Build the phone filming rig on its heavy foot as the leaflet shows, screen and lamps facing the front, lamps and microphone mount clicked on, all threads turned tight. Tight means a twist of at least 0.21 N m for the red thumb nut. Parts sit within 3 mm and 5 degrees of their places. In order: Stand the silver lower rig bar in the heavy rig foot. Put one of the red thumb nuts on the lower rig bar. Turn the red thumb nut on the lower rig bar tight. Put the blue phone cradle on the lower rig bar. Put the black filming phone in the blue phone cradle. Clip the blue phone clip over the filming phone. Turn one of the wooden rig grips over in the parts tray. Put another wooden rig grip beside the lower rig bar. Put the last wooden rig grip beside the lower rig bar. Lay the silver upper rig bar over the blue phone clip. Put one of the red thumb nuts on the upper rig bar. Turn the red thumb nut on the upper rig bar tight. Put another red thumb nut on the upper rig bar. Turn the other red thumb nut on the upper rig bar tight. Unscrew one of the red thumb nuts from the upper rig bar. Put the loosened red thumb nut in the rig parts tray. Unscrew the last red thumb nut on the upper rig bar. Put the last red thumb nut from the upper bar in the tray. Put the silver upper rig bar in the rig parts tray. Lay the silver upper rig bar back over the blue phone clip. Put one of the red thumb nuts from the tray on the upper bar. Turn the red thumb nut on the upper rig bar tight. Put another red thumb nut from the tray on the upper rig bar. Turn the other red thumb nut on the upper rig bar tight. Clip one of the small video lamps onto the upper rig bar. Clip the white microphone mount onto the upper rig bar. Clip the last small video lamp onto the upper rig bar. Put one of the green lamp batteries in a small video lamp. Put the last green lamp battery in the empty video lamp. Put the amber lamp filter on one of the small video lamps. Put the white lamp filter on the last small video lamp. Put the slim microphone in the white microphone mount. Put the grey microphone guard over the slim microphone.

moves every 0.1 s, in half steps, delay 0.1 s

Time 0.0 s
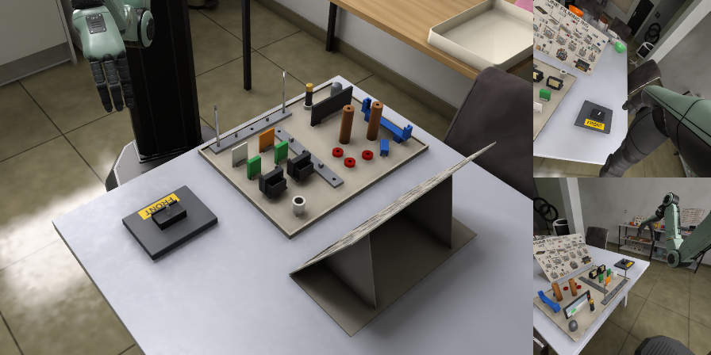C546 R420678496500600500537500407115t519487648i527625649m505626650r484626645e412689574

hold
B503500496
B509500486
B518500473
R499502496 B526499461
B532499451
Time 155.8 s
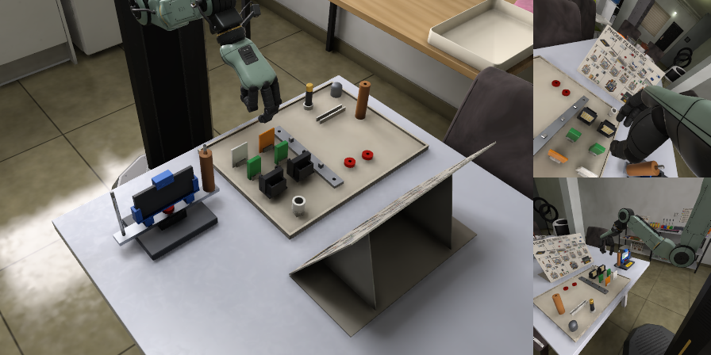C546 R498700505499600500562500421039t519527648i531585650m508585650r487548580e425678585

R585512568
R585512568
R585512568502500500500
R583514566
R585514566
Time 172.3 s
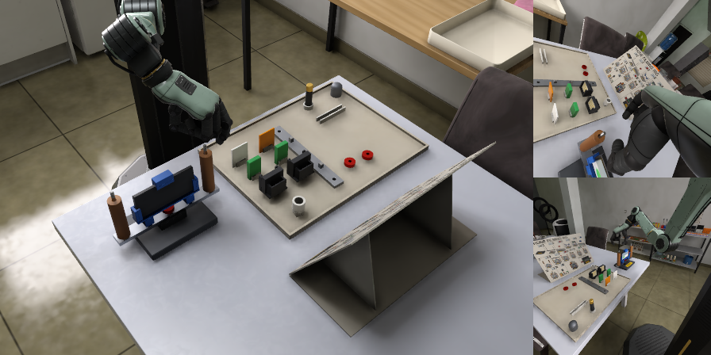C546 R468697475501600498597498478031t522523630i520595642m508552589r487549579e424672557

R584520560501464496500t500510500i502492492
R584522560501464496500t501505500i502491497
R584524560502464498500i501490499
R584526560502466498500i500495500
R582528558502466498500t500503499i501495500
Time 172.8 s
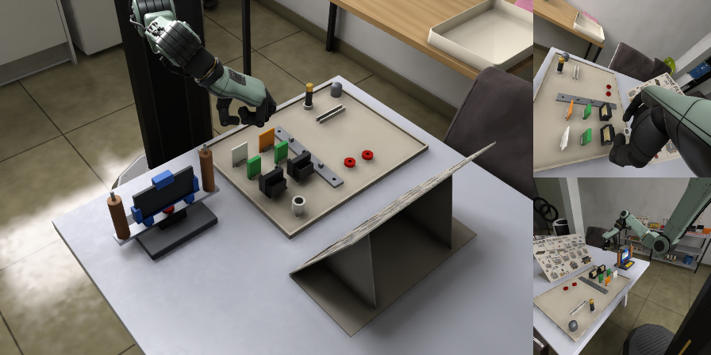C546 R491703492503600499599498512015t523533629i523581631m508552589r487549579e431673560

R581534556501466496500t500501499i501495500
R581538556501466496500t499502500
R577542555502468498500t500502500i500498500
R575548553502468498500t500500499i500498499
R572558550502470498500t500502498i500496498m500500498r500500498
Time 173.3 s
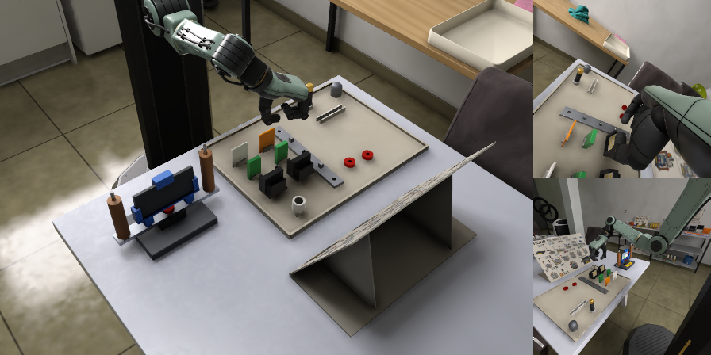C546 R514713508504600501590496543009t522536629i524576631m508552589r487549579e439672561

R565566545502474498500t500501500i500501500m500500501r500500501
R548580533502480498500t500501500i500499500m500500501r500500501
R532590521499488496500t500500501i500502501
R514588510
R502576502500500498500
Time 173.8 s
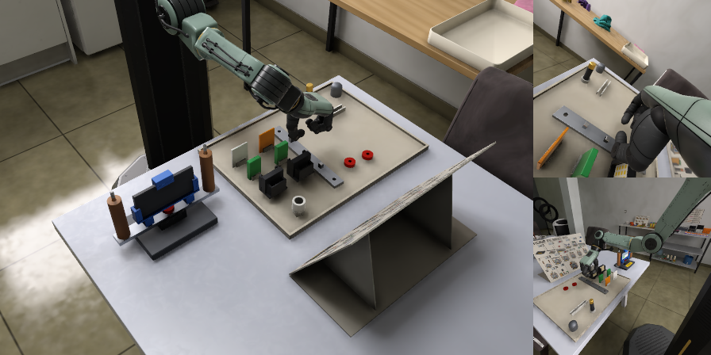C546 R527735518504600503580495560008t522537628i524575630m508552589r487549580e448669558

R500554498
R500534498
R500516498
hold
R498500500
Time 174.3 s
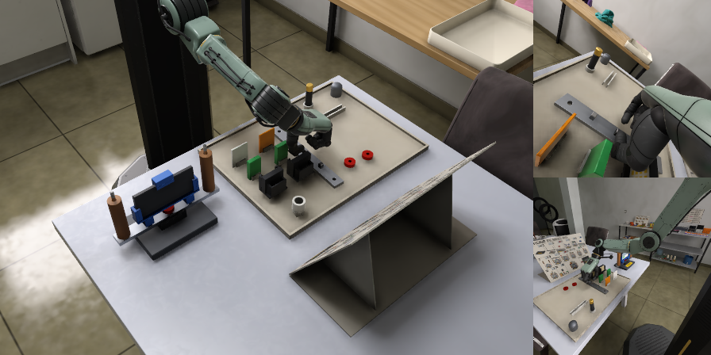C546 R527745518504600503580494559008t522537629i524576630m508552590r487549580e450667556

hold
R500502500
R500514498
R498524500
R498524500
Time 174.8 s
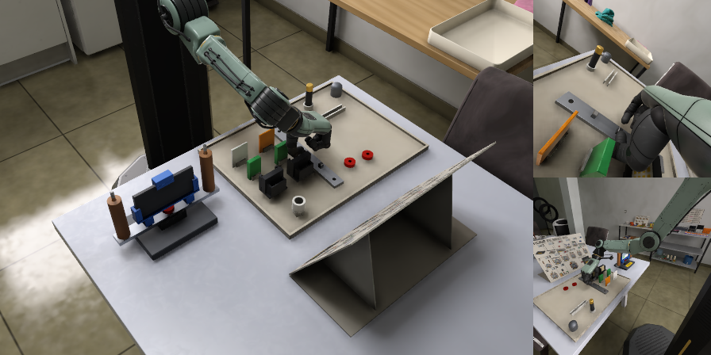C546 R527748518504600503580494559008t522537629i524576630m508552590r487549580e450667556

R500518500
hold
R500502500
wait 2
Rt500503500i500497500
Rt500505500i500495500
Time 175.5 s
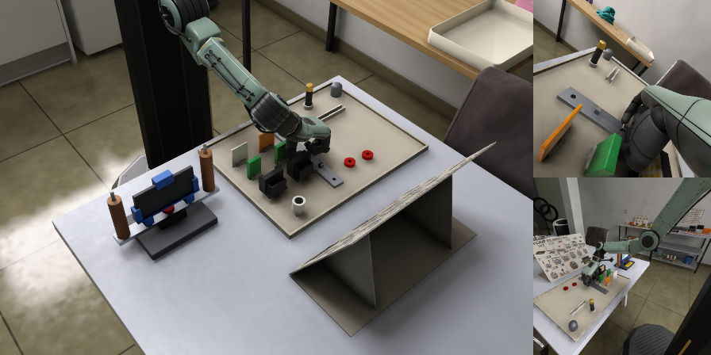C546 R527751518505600503580494559008t522537628i524575630m508552590r487549580e450667555

Ri500495500
Ri501495500
Ri501495500
Rt500502500i501495500
Rt500500499i500499499
Rt501505497i501495497m500500497r500500497
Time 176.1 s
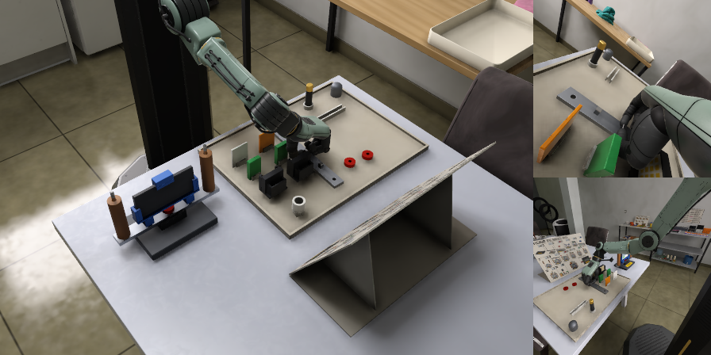C546 R527751518505600503580494559000t522542628i525568631m508552590r487549580e450667555

Rt501509495i501491494m500500496r500500496
Rt501510495i501490494m500500496
Rt501511496i502489495m500500496r500500497
Rm500500496r500500497
Rt501511495m500500496r500500497
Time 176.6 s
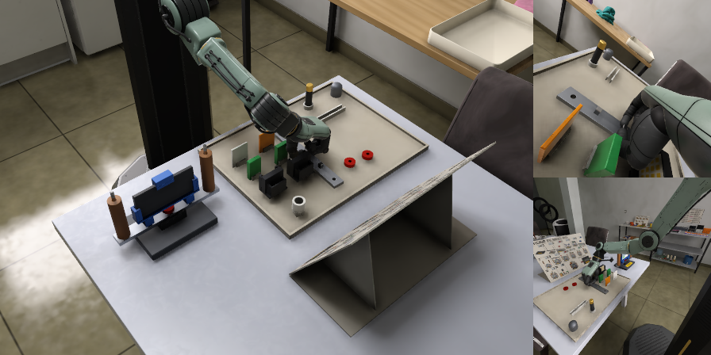C546 R527751518505600503580494559000t523543627i525567630m508552585r487549575e450667555

Ri502489494m500500496r500501497
Rm500500496r500501497
R500490500
R500468500m500501497r500501497
R500440498
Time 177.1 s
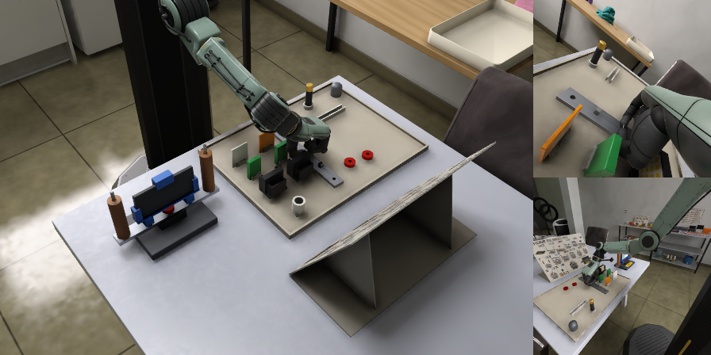C546 R527750518504600503580494559000t522543628i525567631m508552578r487550571e450667556

R498416498
R487404492502506500500m500501499r500501499
R468404479502516500500
R452412467500524500500
R439426457500532500500
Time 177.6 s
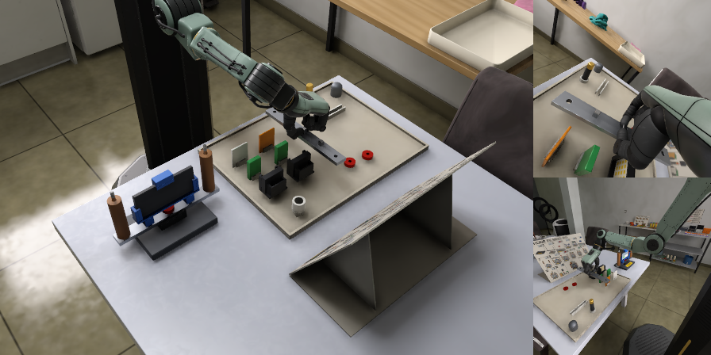C546 R524728515506600503584494554000t522543628i525567631m508554576r486551568e444670560

R432438452502536502500
R428448450502536502500
R428458450500538502500
R428464450500538502500
R428468450500538500500
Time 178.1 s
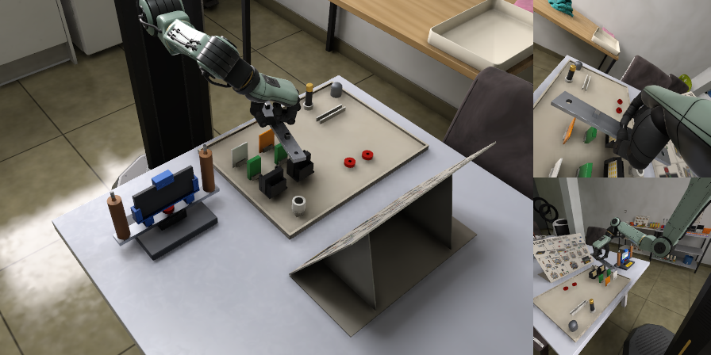C546 R505712503506600501597494524000t522543628i525567631m508554576r487551568e434673564

R428472450500538500500
R428474450500538502500
R429476448500538502500
R429480448500538502500
R428482450500538502500
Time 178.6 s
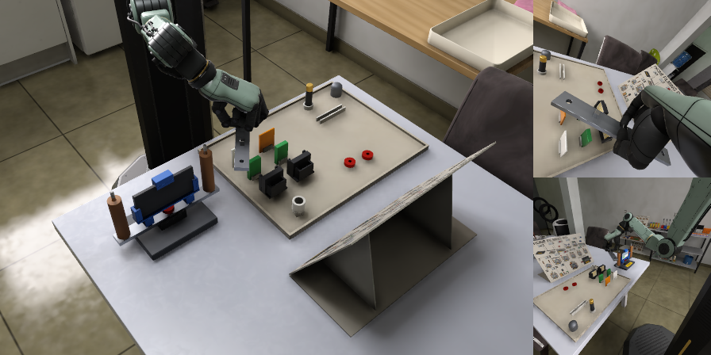C546 R485704489507600499599493488000t522543628i525567631m508554576r486551568e427675566

R428484450500538500500
R428486450498538500500
R428488450498538502500
R429488448498538502500
R429492448500538502500
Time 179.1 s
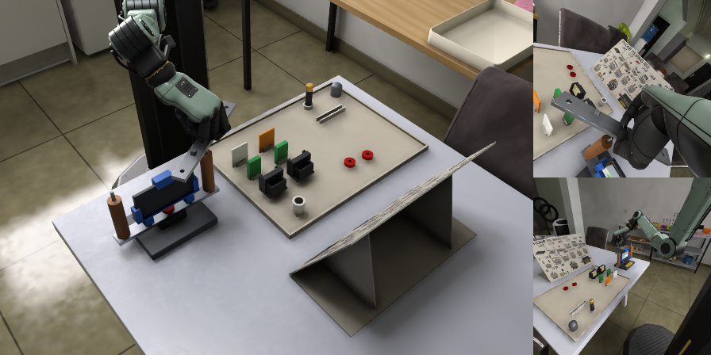C546 R465700475506600497588493453000t522543628i525567631m508554576r487551568e423675567

R430494450500538502500
R434498453498534502500
R441504458498532500500
R455510468498524500500
R473516482498514502500
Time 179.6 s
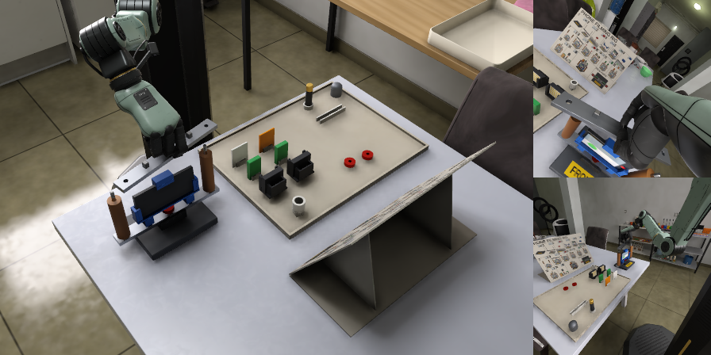C546 R447700462505600496568494427000t522543628i525567631m508554576r486551568e420674564

R486514490
Rt503511495
R500500500500502500500
hold
hold
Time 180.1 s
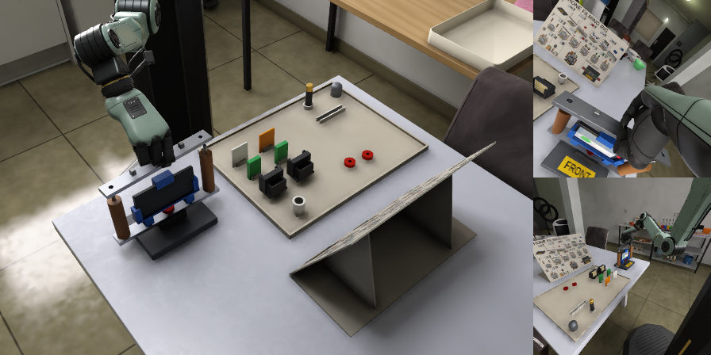C546 R443702460504600495563494422000t522543628i525567631m508554576r487551568e420674564

hold
hold
R500498500
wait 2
R502500500500502500500
R502502500500506500500
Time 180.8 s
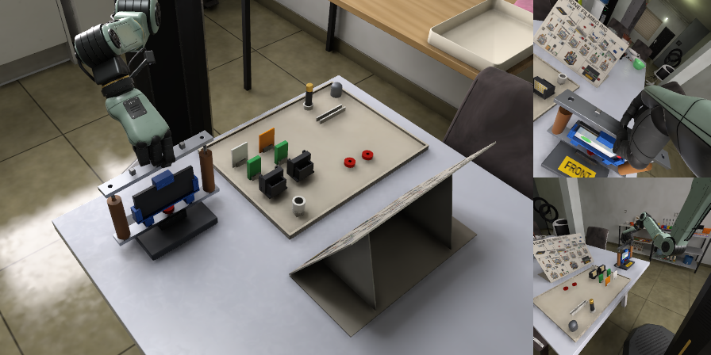C546 R443702460504600495562494422000t522543628i525567631m508554576r486551568e420674564

R502506500500506498500
R500508502502504498500
R498510502
R500514500500502500500
R500522500
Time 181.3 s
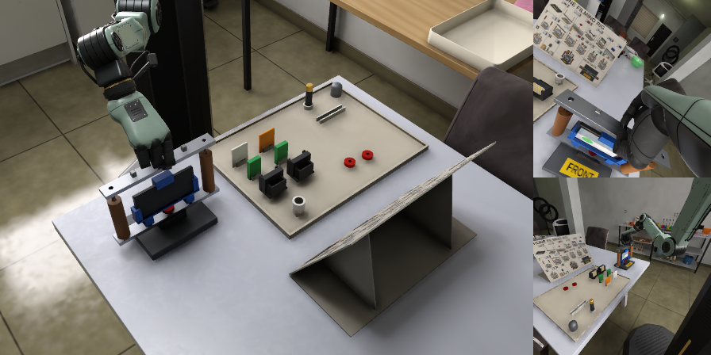C546 R444705460505600496559494420000t522543628i525567631m508554576r487551568e420675566

R500526500
R500524500
R500518500
R500508500
hold
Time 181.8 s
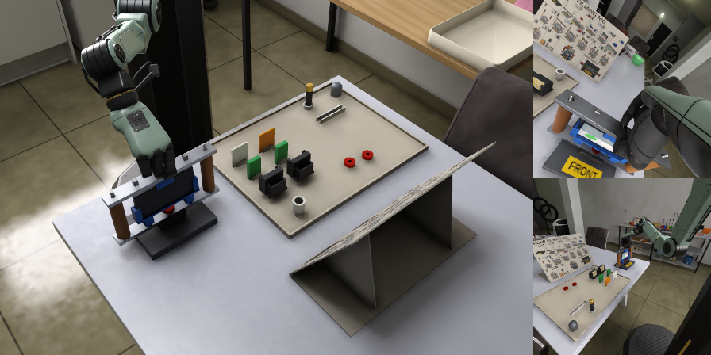C546 R444711460505600496559494419000t522543628i525567631m508554576r486551568e420675567

hold
hold
R500500500t502508496i502492495
Rt501503499i501497499
Rt500499500i500501500
hold
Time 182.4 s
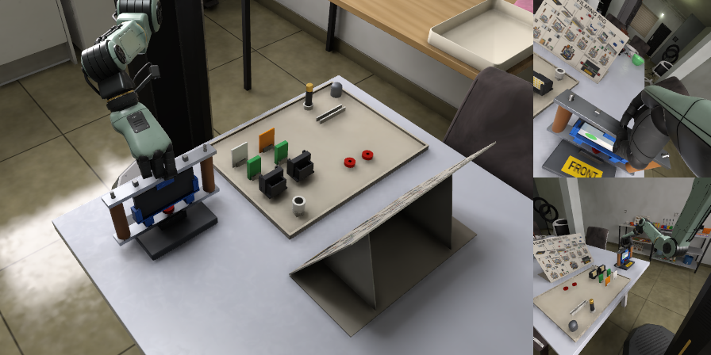C546 R444711460505600496559494419000t522542628i525567631m508554576r486551568e420675567

Rt500499500
Rt500499500i500501500
Rt500497500i499503500
Rt500494501i499508500m500499504r500499503
Rt500495500i499506499m500498508r500498507
Ri500503500m500498509r500497508
R500498502m500500507r500499506
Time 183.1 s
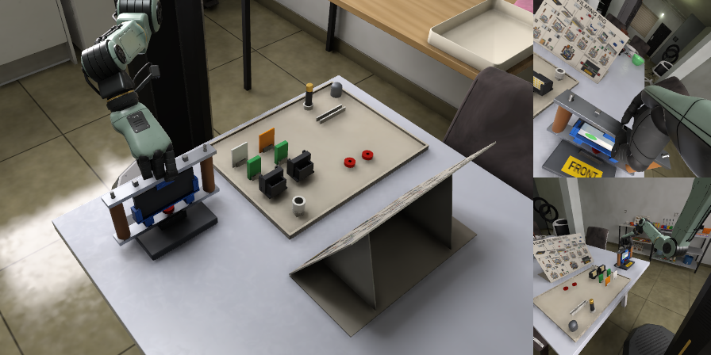C546 R444711460505600496559494419009t522536628i524575630m508552582r487550573e420675567

R500488502t500501500m500500506r500499505
R500476500r500500503
R500474500r500500502
R500478500t500501500
R500488500
